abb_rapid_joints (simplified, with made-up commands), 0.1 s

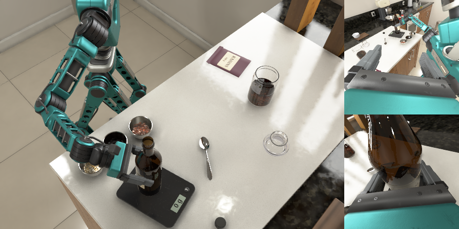R joints 129 125 -96 79 -68 60 -49, 290 -727 160, 93 -8 -35, -9 -100 0, 79. L joints 75 29 -8 115 -59 87 -13, 294 85 414, -9 -96 -28, -96 16 -24, 94. Torso joints 202. Camera 355 -1201 1109, -1 58 -81, 100 2 1
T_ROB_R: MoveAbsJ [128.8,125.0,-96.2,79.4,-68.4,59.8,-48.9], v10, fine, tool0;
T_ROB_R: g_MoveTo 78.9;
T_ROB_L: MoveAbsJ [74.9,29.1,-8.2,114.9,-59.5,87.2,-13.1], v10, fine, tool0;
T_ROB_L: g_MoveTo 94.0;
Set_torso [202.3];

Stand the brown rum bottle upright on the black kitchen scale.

T_ROB_R: MoveAbsJ [128.6,125.2,-95.8,79.7,-68.4,59.9,-48.8], v30, fine, tool0;
T_ROB_R: g_MoveTo 61.0;
T_ROB_L: MoveAbsJ [74.8,29.2,-8.1,115.0,-59.4,87.2,-13.1], v10, fine, tool0;
